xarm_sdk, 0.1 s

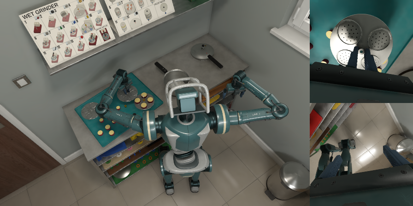R 275 -367 194, 0 0 -100, 0 -100 0, 110. L 463 385 116, 0 0 -100, 63 -78 0, 17. Base. Camera -614 140 1498, 57 2 -82, -7 -100 -7
right.set_servo_cartesian([275.4, -367.2, 193.8, 180.0, 0.0, 0.0])
right.set_gripper_position(850)
left.set_servo_cartesian([463.2, 384.8, 116.0, -179.9, 0.1, 38.8])
left.set_gripper_position(135)
base.move(0.0, 0.0, 0.0)

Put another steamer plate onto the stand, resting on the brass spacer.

right.set_servo_cartesian([275.4, -367.2, 194.0, 180.0, 0.0, 0.0])
left.set_servo_cartesian([448.4, 330.6, 131.1, -179.9, 0.3, 39.9])
left.set_gripper_position(90)
base.move(-0.3, 0.0, 0.0)
